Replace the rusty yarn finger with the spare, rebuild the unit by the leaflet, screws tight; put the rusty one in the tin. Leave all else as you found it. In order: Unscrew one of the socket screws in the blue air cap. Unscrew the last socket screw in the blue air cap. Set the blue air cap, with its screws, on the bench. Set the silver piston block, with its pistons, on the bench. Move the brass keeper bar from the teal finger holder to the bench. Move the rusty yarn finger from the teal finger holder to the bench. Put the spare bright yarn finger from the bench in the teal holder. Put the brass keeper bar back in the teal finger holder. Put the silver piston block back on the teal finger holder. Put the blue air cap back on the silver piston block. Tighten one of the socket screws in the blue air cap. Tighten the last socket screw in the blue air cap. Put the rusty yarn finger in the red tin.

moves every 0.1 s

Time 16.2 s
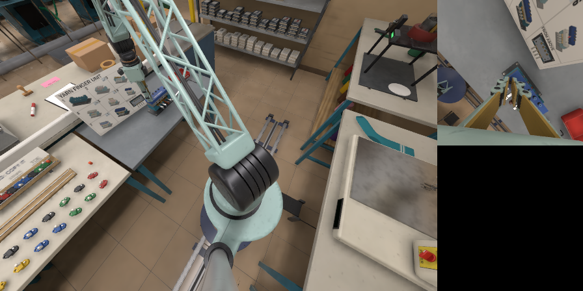C559 R388673443500600500475500597013e438499383

hold
R499500500
R493500499
R489500498
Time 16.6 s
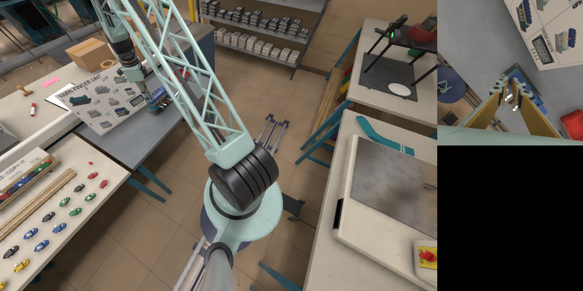C559 R386673443500600500475500597013e437499383

R491500501
R497499505
R506500507
R513500507
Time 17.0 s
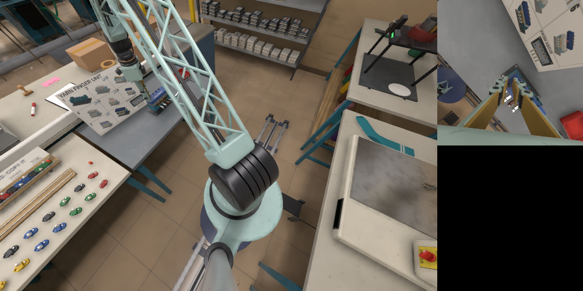C559 R387672444500600499476501597015e436500383

R518501508
R518501507
R511501499
R503501492
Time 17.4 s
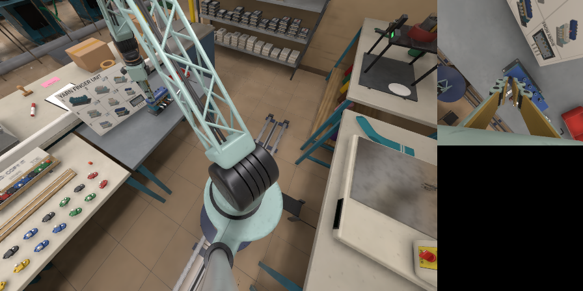C559 R392673443499600500476500597013e440498384

R494501490
R487500492
R483501492
R483501493
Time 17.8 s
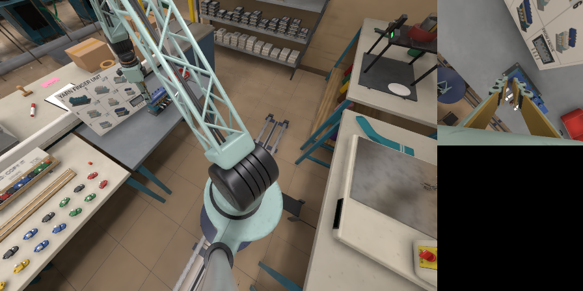C559 R386672442500600501476499597015e437498382

R489502501
R497502509
R507501511
R514500508
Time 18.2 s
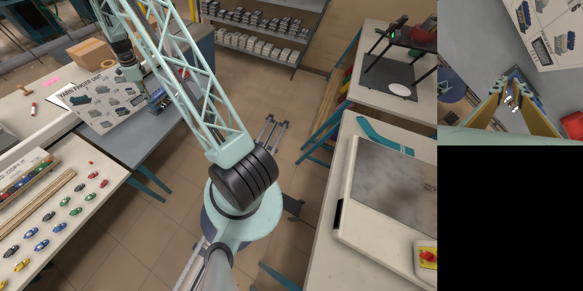C559 R387673444500600500476501597015e436500383

R518500508
R517500507
R510500499
R503500492
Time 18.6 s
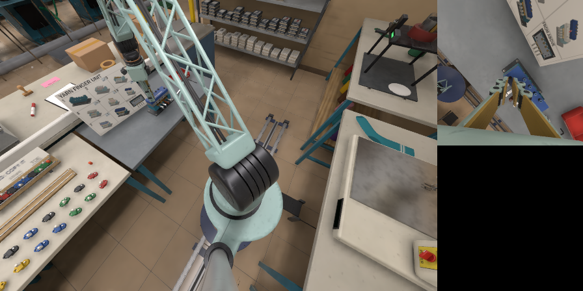C559 R392673444499600500476500597013e440498384

R494500490
R486500492
R482500492
R483500493
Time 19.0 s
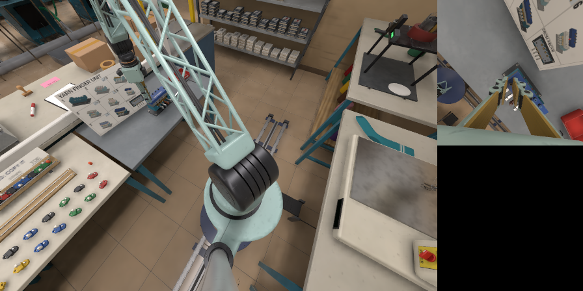C559 R386673441500600501476499597015e437499382

R490500501
R498500509
R507500510
R514500508
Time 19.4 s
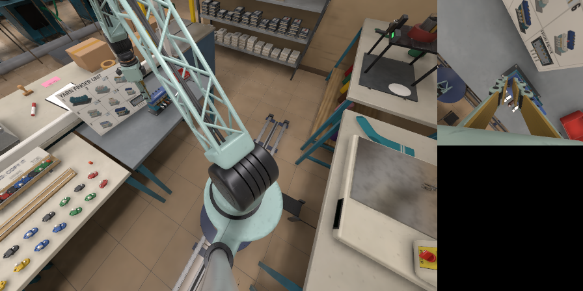C559 R386673443501600500476500597015e436500383

R517500508
R518500507
R511500499
R504500492
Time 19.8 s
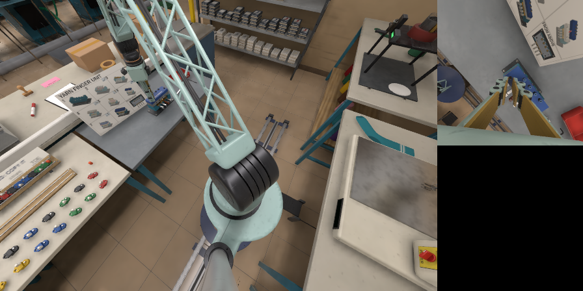C559 R392673444499600500476500597013e440498384

R493500490
R486499492
R483500492
R483500493
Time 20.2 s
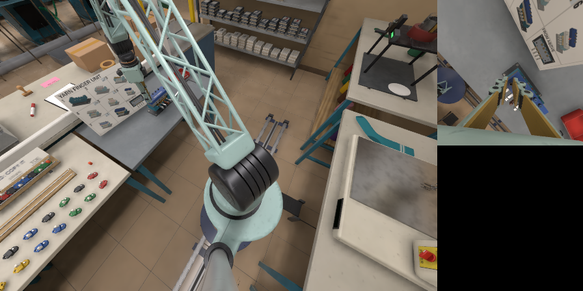C559 R386673441500600501476499597015e437499382

R489500501
R498500509
R507500510
R514500508
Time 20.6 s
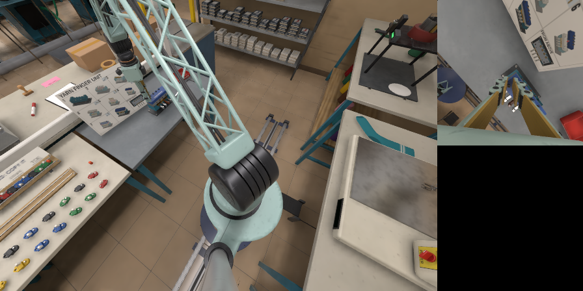C559 R387673444500600499476501597015e436500383

R517500508
R516500506
R509500499
R502500491
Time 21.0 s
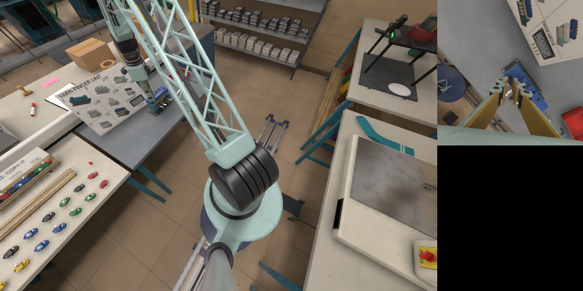C559 R392673444499600500476500597013e440498384

R493500489
R486500492
R483500492
R484500493
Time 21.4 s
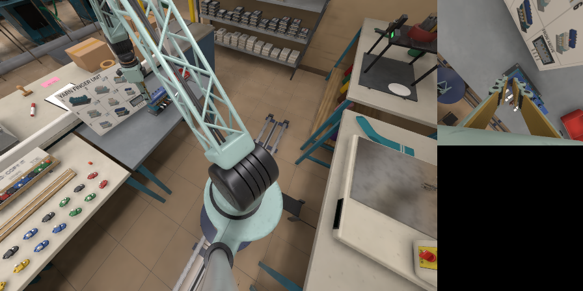C559 R386673441500600501476499597015e437498382

R491500498
R499500503
R502500503
hold
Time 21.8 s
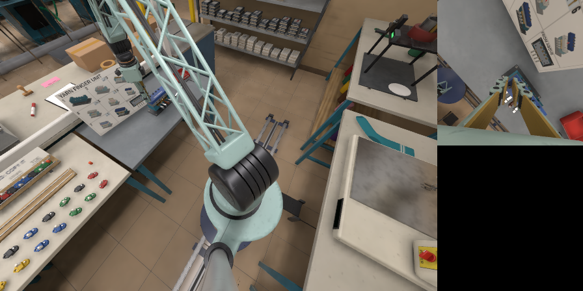C559 R385673442500600500476500597013e436500382

hold
hold
R500491501
R500482502500499500540
R504479507500493500540
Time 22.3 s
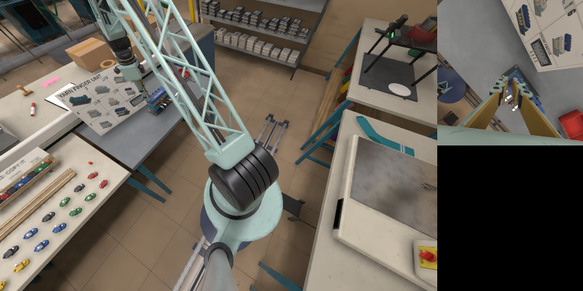C559 R385670442500600500475500597013e437497381

R508483514500485500540
R511490520499476500540
R513495523499469500540
R513503525500466499535
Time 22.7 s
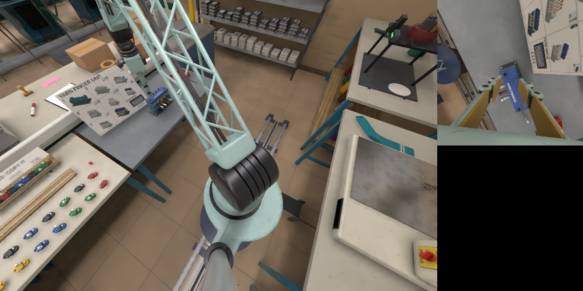C559 R390664450500600499444500583058e442497384

R513507525501467500500
R511514520501473500500
R509521515501481500500
R504523508501491500500
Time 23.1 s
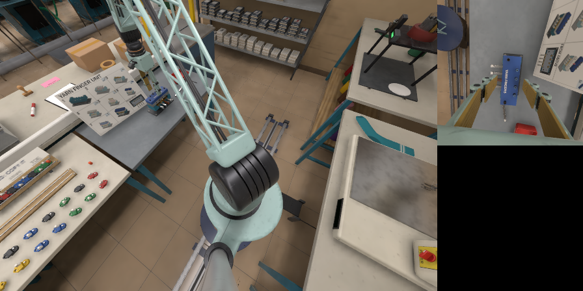C559 R395670459500600499415500553078e444503391

R501521502
R500516500
R500509500501500500460
R501502500501500500460
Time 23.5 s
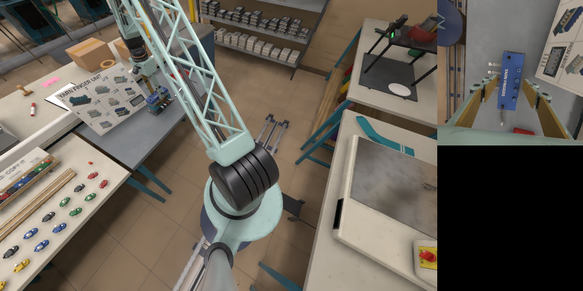C559 R395676460500600499414500551078e442507393

R500500500501500500460
R499500499500500500460
R500500500500500500460
R500500500500500500490
R500500500500500500490
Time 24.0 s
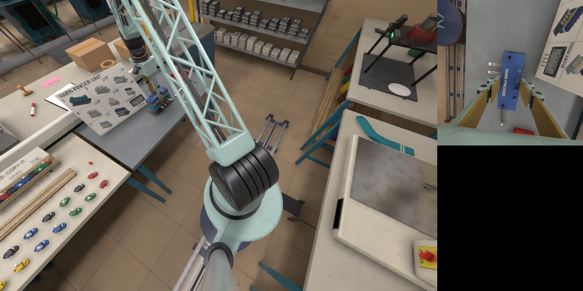C559 R395676460500600500414500551056e442507393

R500500500500500500490
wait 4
R500498500
R500495500
R500493500
R500492500
hold
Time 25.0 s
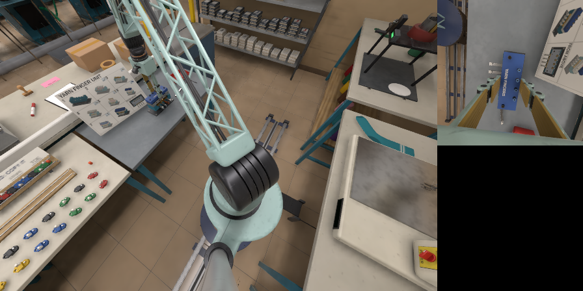C559 R395675460500600500414500551056e443505392

R499496500
hold
hold
hold
